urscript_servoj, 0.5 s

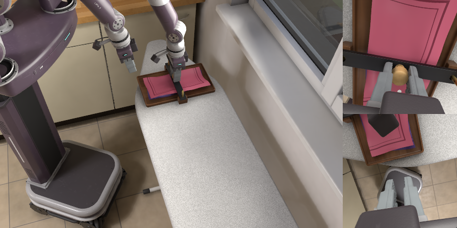R joints -47 27 39 87 -10 17 24, 366 117 1045, 17 10 -98, 53 -85 0, 16. L joints 5 53 32 68 -1 26 32, 503 230 936, 1 1 -100, 59 -81 0, 25. Torso joints 889. Base. Camera 816 -769 1975, -20 60 -78, 95 32 0
servoj([-0.8139, 0.4642, 0.6799, 1.5120, -0.1795, 0.2942, 0.4203]) # right
rq_move(212) # right
servoj([0.0876, 0.9286, 0.5548, 1.1906, -0.0128, 0.4599, 0.5509]) # left
rq_move(188) # left
set_torso([0.889])
set_base([0.000, 0.000, 0.0000])

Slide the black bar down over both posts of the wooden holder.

servoj([-0.8134, 0.4648, 0.6791, 1.5116, -0.1780, 0.2951, 0.4184]) # right
servoj([0.0888, 0.9334, 0.5560, 1.1886, -0.0124, 0.4563, 0.5560]) # left
rq_move(136) # left
